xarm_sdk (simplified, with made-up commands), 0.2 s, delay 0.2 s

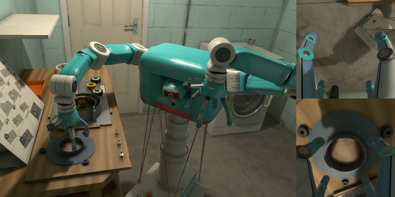R 629 -148 59, 1 0 -100, -46 -89 0, 102, tips 0 -58 124, 58 0 123, 0 58 123, -58 0 123. L 395 262 209, 0 0 -100, 0 -100 0, 126, tips 0 73 123, 73 0 123, 0 -73 123, -73 0 123. Base. Camera 1054 435 603, -75 -46 -47, -55 83 6
right.set_servo_cartesian([628.5, -147.8, 59.5, -179.9, -0.3, -27.4])
right.set_gripper_position(688)
right.move_thumb(0.0, -57.6, 123.5)
right.move_index(57.6, 0.0, 123.4)
right.move_middle(0.0, 57.8, 123.4)
right.move_ring(-58.4, 0.0, 123.4)
left.set_servo_cartesian([394.5, 261.5, 209.0, 180.0, 0.1, 0.0])
left.set_gripper_position(850)
left.move_thumb(0.0, 72.7, 123.1)
left.move_index(72.8, 0.0, 123.1)
left.move_middle(0.0, -72.8, 123.1)
left.move_ring(-72.8, 0.0, 123.1)
base.move(0.0, 0.0, 0.0)

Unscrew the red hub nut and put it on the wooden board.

right.set_servo_cartesian([605.5, -166.1, 97.2, -179.8, -0.4, -55.1])
right.set_gripper_position(531)
right.move_thumb(0.0, -44.6, 123.5)
right.move_index(46.2, 0.0, 123.4)
right.move_middle(0.0, 46.4, 123.4)
right.move_ring(-46.9, 0.0, 123.4)
left.set_servo_cartesian([394.6, 261.6, 209.0, 180.0, 0.0, 0.0])
